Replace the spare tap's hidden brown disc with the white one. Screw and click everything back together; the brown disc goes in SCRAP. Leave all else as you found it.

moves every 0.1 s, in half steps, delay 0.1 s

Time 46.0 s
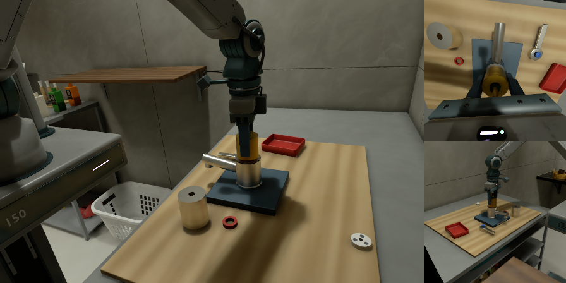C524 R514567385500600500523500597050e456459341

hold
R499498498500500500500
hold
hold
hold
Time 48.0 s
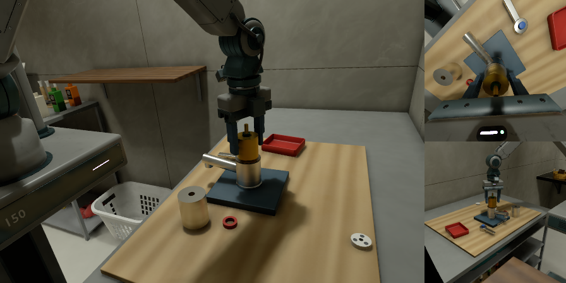C524 R514566385500600500588500547061e455454348

R500500500498606501500
R500500500500606500500
R500498500500606500500
R500500500500608500500
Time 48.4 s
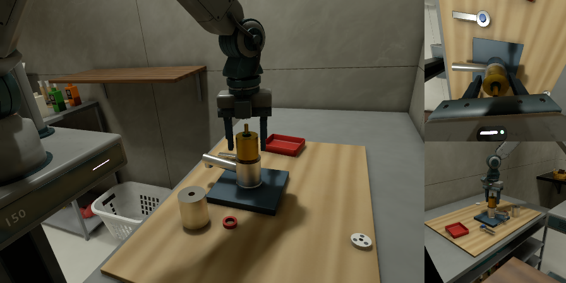C524 R514567385500600500595500469061e454451357

R500500500498608501500
R498500501499606503500
R500500500500606500500
R500500500500606500500
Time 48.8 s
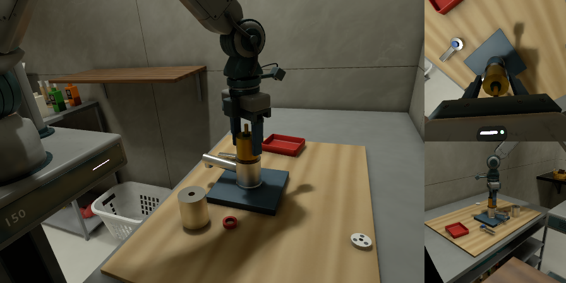C524 R514567385500600500543500410061e453448365

R500500500500606500500
R500500500500606500500
R499500498500606500500
R499500498500606500500
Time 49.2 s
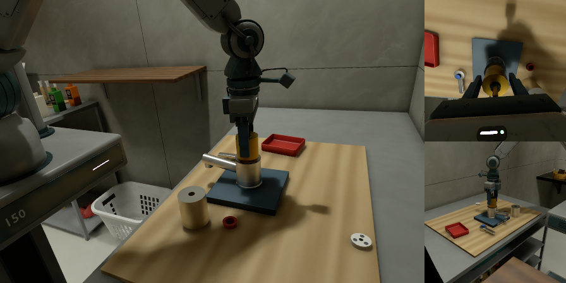C524 R514567385500600500475500403061e452447373

R500500500498606501500
R500500500499608503500
R500500500500608500500e498500527
R500500500500606500500
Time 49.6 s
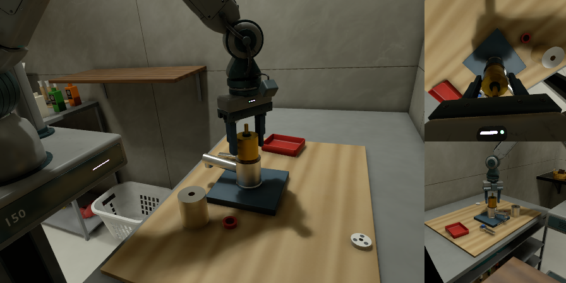C524 R514567385500600500408500461061e451447381

R500498500500606500500
R500500500500606500500
R500500500500606500500
R499500498498596501500
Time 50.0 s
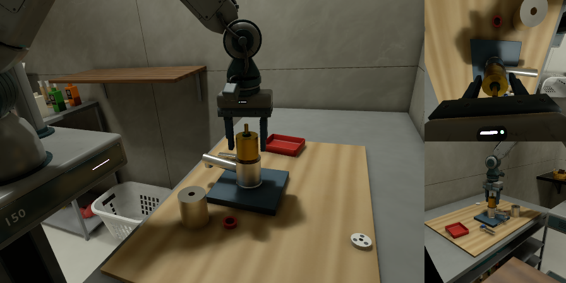C524 R514567385500600500408500539061e450448388

R500500500498558501500
R500500500500520500500
hold
hold
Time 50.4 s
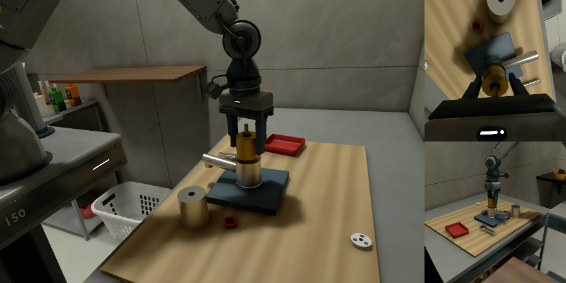C524 R514567385500600500428500569061e450449393

hold
R500500500500498500460
R500500500500500500460
R498500501500500500460
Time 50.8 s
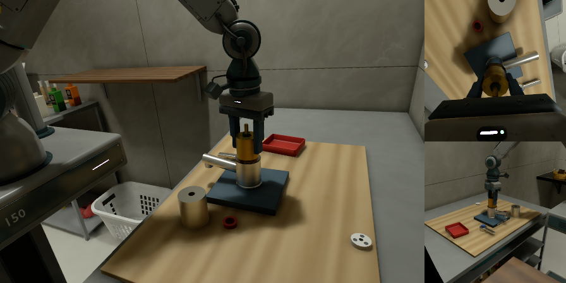C524 R514567385500600500427500569049e450449393

R498500501500500500490
R498500501500500500490
R498500501500500500490
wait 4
R498498501500456500500
R498498501500410500500
R498496501500392500500
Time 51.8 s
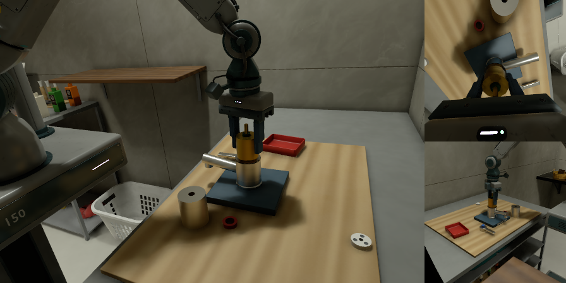C524 R514567385500600500420500559049e450448392

R498496501502392499500
R498496501502392499500
R498494501502390499500
R498494501502390499500
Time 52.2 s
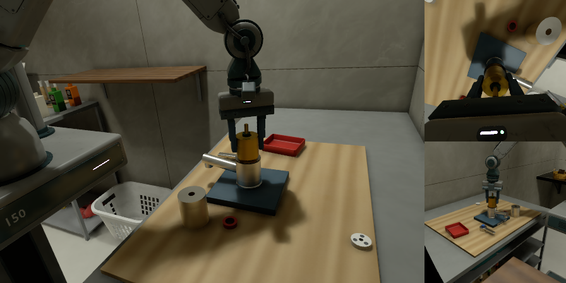C524 R514567385500600500400500494049e451447384

R498494501502392499500
R498494501502392499500
R497494502502392499500
R497494502502390499500
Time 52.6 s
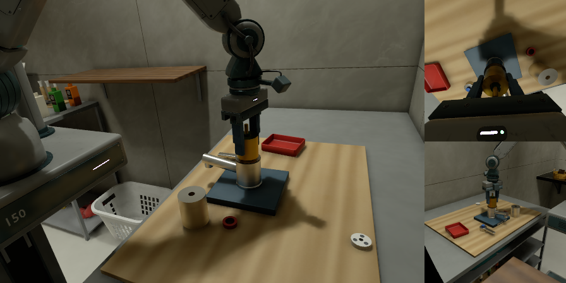C524 R514567385500600499443499418049e451447376

R497494502503390501500
R497494502503392501500
R496494500503392501500
R497494499503392501500
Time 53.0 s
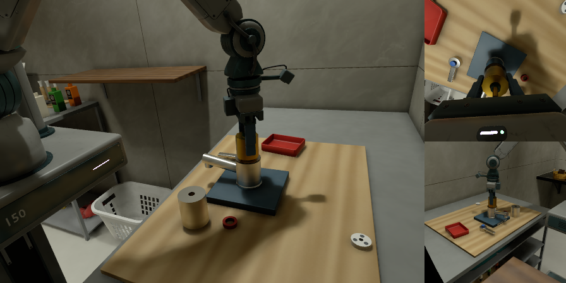C524 R514567385500600499520499402049e452448369

R497494499503392501500
R497494499503390501500
R497492499503390501500
R497492499503392501500
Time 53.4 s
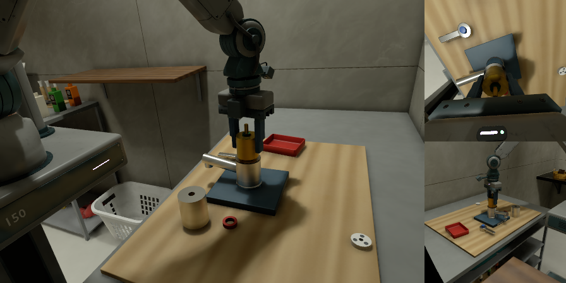C524 R514567385500600499585499447049e453449361

R497492499503392501500
R497492499501392502500
R497492499501392502500
R497492499501392502500
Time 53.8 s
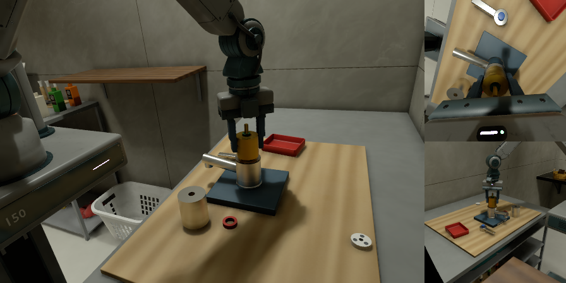C524 R514567386500600499597500525049e454452353

R499492498501394502500
R499492498500394500500
R499492498500400500500e504526456
R499492498501438502500e502518468
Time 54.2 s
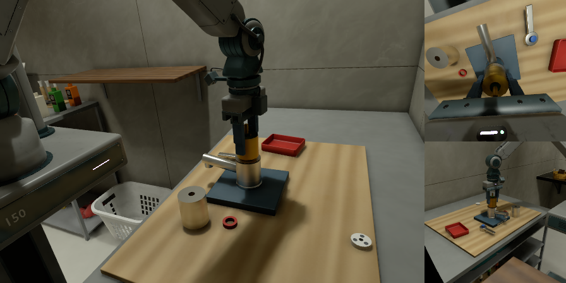C524 R514567385500600500558500582049e456456344

R500492500500478500500
hold
hold
R499500498500500500500
hold
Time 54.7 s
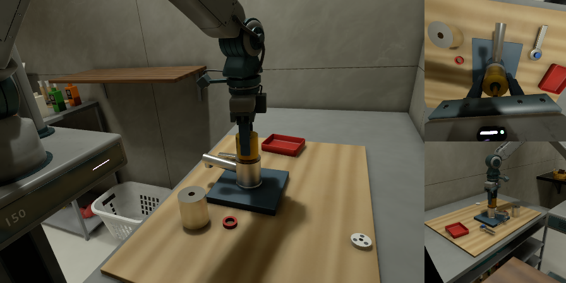C524 R514567385500600500523500597049e456459341

hold
hold
R500500500
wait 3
R500500500500500500512
hold
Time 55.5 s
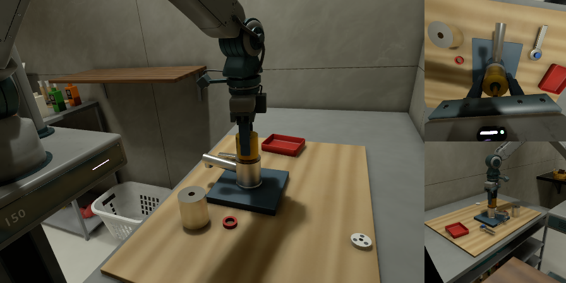C524 R514567385500600500523500597049e456459341

hold
R500498500500528500500
R497494499501572502500
R498494501501600502500
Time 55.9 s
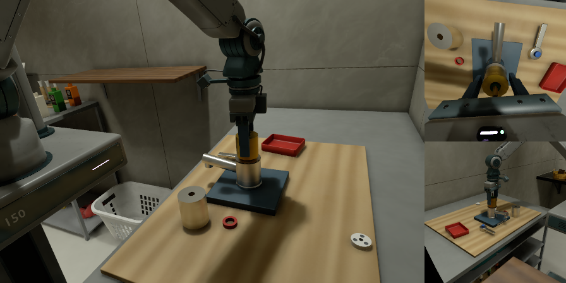C524 R514567385500600500531500595061e456459341

R500498500500606500500
R500502500500606500500
R500502500500606500500
R500500500498608501500
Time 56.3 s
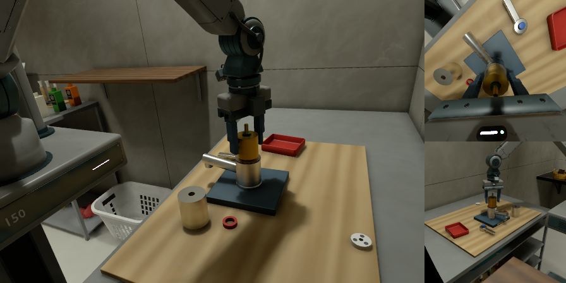C524 R514566385500600500588500547061e455454349

R500500500498608501500
R500500500500606500500
R499500498500606500500
R500500500501606502500
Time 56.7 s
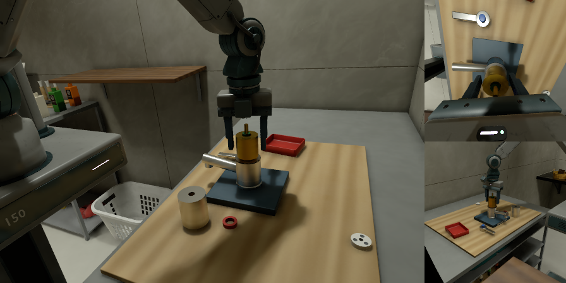C524 R514566385500600500598500478061e453450358

R498500501501606502500
R500500500498606501500
R500498500498606501500
R500500500500608500500
